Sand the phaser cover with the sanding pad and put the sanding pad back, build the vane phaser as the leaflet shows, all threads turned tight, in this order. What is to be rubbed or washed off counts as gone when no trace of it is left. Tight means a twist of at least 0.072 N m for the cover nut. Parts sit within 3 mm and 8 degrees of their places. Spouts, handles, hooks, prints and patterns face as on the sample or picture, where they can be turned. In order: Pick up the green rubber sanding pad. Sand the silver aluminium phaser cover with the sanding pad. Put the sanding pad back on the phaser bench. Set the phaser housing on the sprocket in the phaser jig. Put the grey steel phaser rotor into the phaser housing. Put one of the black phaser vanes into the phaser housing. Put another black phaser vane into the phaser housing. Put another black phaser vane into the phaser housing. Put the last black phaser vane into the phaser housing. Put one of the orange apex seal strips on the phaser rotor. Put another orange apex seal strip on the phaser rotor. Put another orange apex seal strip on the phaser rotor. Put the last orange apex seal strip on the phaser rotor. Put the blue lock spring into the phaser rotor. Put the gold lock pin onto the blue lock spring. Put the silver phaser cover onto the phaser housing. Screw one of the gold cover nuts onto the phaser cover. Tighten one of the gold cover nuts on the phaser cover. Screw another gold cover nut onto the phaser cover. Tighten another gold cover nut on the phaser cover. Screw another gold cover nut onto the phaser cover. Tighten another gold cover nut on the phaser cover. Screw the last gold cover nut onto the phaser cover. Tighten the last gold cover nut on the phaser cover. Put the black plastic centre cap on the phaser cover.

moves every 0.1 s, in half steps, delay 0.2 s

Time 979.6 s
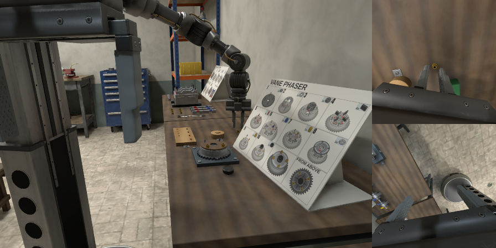C516 R473517300500600500400500510110e427427267 L558582515500600500596500472024e514474533

L500522500500510500500
L500516500
L501508502
hold
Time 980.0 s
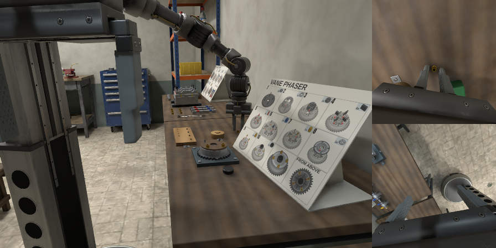C516 R473517300500600500400500510110e427427267 L558586515500600500593500463024e514476530

hold
L500500500500500500497
hold
hold
L499500498500500500497
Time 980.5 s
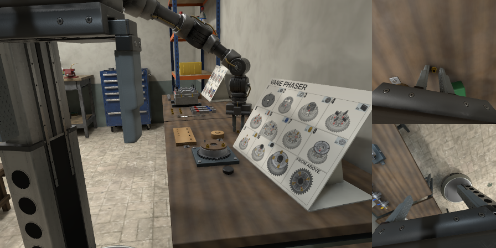C516 R473517300500600500400500510110e427427267 L558587515500600500593500463024e514477529

hold
L500500500500500500497
hold
L500500500500500500497
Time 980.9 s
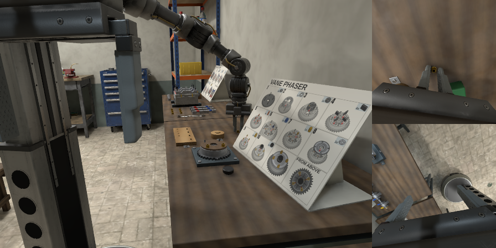C516 R473517300500600500400500510110e427427267 L558587515500600500593500463018e514477529

hold
L500500500500500500497
hold
L500500500500500500497
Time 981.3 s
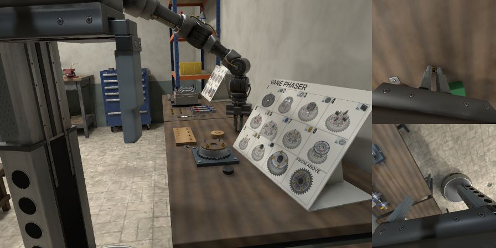C516 R473517300500600500400500510110e427427267 L558587515500600500593500463012e514477529

hold
hold
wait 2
L500492500
L497480499500498500500
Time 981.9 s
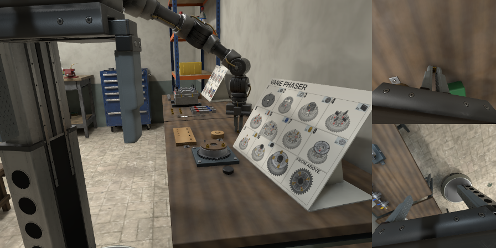C516 R473517300500600500400500510110e427427267 L558587515500600500593500463009e514477529

L496460495500494500500
L492444484500488500500
L483434462500474500500e498458530
L469438439500460500500
